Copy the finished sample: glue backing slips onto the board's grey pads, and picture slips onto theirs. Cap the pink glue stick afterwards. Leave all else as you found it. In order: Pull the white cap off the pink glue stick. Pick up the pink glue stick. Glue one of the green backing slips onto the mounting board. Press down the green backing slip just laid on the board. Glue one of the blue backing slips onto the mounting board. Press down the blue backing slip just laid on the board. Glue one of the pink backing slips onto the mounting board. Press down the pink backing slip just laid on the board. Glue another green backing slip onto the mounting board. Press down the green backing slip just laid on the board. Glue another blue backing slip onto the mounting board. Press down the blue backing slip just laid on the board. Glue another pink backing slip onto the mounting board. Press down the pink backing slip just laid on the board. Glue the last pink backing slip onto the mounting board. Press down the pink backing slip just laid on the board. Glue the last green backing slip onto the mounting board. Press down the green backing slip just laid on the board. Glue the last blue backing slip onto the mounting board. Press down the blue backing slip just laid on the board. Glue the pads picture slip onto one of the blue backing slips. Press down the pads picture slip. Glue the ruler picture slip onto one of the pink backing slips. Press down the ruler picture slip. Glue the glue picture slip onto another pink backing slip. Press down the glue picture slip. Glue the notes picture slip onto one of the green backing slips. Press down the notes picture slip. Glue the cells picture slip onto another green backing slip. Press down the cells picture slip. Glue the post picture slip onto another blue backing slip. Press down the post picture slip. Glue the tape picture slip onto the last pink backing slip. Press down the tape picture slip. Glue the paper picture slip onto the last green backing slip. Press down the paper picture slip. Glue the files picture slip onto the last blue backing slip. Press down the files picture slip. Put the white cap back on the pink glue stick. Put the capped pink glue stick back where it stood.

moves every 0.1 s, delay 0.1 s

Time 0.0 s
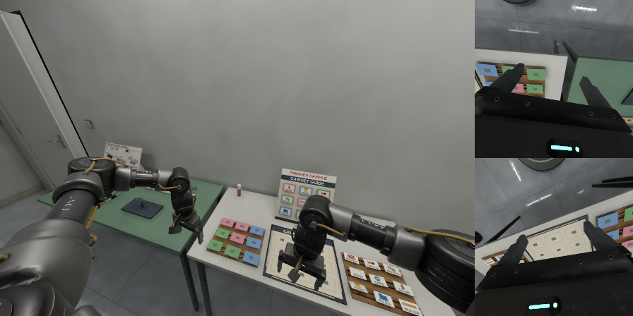C528 R551656326500600500411500546110e596575289 L448659368500600500411500546110e398565345 E527527

hold
E494510
E482534
E467561
E458577
E462570
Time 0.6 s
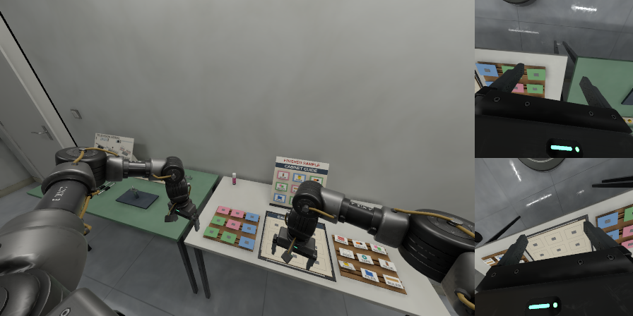C533 R546654329500600500409500541110e593572294 L441657366500600500409500541110e392562340 E524533

hold
hold
hold
hold
